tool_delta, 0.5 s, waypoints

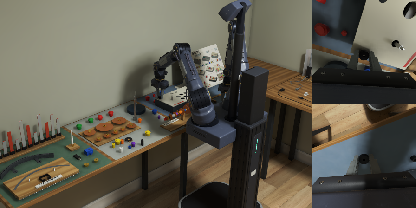R 486 1330 2823, -7 99 13, -89 0 -46, 25. L 32 1292 2780, 1 100 0, 85 -1 -53, 26. Base. Camera 1372, 0 44 90, 100 0 0

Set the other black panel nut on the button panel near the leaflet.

R412552458500500500493 L500499500501500501492 B500500500
